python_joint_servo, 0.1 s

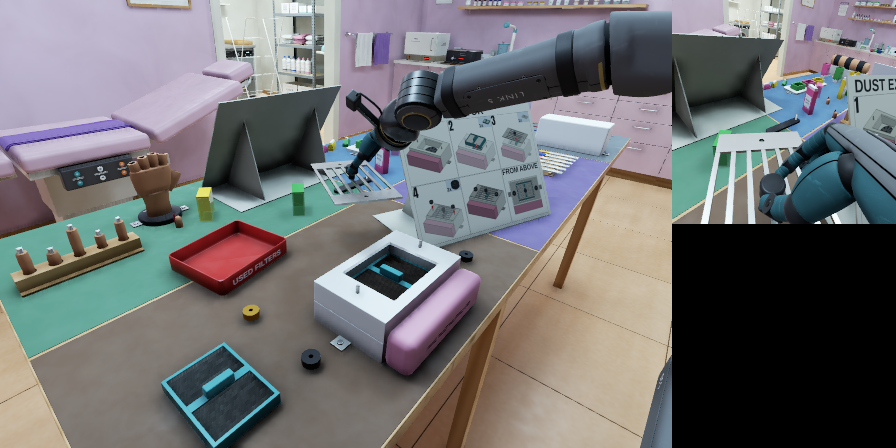R joints -1 36 7 74 129 -36 -66, 697 -1 191, 53 25 -81, 43 -90 0, 10, tips 12 24 104, 13 55 105, 6 38 53. Torso joints 513. Base. Camera 254 505 428, 61 -63 -47, -71 -70 2
arm.servo_j([-0.010, 0.625, 0.117, 1.286, 2.253, -0.625, -1.144])
arm.gripper.move(0.010)
arm.move_thumb(0.012, 0.024, 0.104)
arm.move_index(0.013, 0.055, 0.105)
arm.move_middle(0.006, 0.038, 0.053)
torso.move(0.513)
base.move(0.000, 0.000, 0.000)

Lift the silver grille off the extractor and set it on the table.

arm.servo_j([0.162, 0.837, 0.231, 1.175, 2.274, -0.373, -1.413])
arm.gripper.move(0.000)
arm.move_thumb(0.014, 0.035, 0.101)
arm.move_index(0.014, 0.044, 0.102)
